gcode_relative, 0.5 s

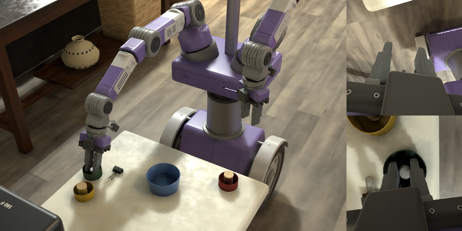R 721 -147 28, 38 3 -93, 8 -100 1, 20. L 419 280 202, 0 0 -100, -43 -90 0, 38. Camera 1503 681 1059, -68 -43 -60, -52 85 -2

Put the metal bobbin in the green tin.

T1 G91 G1 X0.0 Y0.0 Z0.0 A0.0 B0.0 C0.0 S35.3
